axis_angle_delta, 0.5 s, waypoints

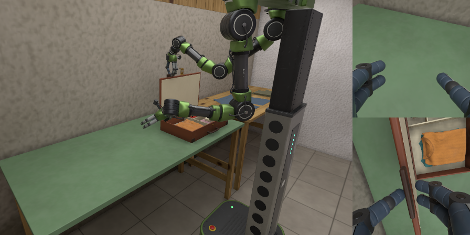R 703 -18 421, 3 0 -100, -100 8 -3, 15, tips 0 -17 145, 12 14 147, -12 15 147. L 448 416 229, 78 20 -59, 24 -97 -2, 74, tips 0 46 146, 12 -45 147, -12 -45 147. Base. Camera -392 1111 665, 63 -69 -35, -73 -68 2

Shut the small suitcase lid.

right position: -1.6 0.0 -0.1; rotation: -0.04 -1.00 0.00 1.1; gripper: 1.6; thumb: 0.0 0.0 0.1; index: 0.0 0.2 0.0; middle: 0.0 0.0 0.0
left position: 0.0 0.0 0.0; gripper: 7.4; thumb: 0.0 0.0 0.0; index: 0.0 0.0 0.0; middle: 0.0 0.0 0.1
base: 0.0 0.0 0.0
